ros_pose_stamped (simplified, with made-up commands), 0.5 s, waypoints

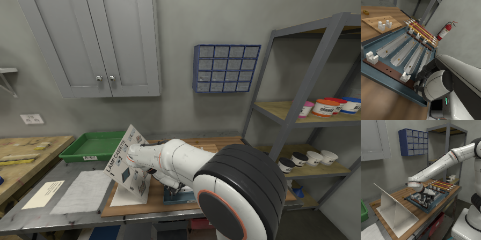R 437 160 63, 1 1 -100, -3 -100 -1, 10, tips 22 50 176, 33 80 178, 10 81 177, -14 61 79, -31 59 72. Base. Head -5 28. Camera 32 150 680, 88 -7 -46, -8 -100 0
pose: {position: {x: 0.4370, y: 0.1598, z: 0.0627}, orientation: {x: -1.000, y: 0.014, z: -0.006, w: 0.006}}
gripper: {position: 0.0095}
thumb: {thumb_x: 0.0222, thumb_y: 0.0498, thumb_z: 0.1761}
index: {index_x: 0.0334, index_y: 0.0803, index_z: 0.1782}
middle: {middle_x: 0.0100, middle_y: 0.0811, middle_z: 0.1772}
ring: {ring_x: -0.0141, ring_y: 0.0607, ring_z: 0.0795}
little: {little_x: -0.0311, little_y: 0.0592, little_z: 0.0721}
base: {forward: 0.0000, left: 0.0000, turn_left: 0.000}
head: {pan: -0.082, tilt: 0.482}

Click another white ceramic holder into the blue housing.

pose: {position: {x: 0.4366, y: 0.1599, z: 0.0621}, orientation: {x: -1.000, y: 0.014, z: -0.006, w: 0.007}}
gripper: {position: 0.0162}
thumb: {thumb_x: 0.0222, thumb_y: 0.0458, thumb_z: 0.1765}
index: {index_x: 0.0337, index_y: 0.0843, index_z: 0.1785}
middle: {middle_x: 0.0100, middle_y: 0.0849, middle_z: 0.1777}
ring: {ring_x: -0.0143, ring_y: 0.0611, ring_z: 0.0792}
little: {little_x: -0.0305, little_y: 0.0592, little_z: 0.0720}
base: {forward: 0.0000, left: -0.0001, turn_left: 0.000}
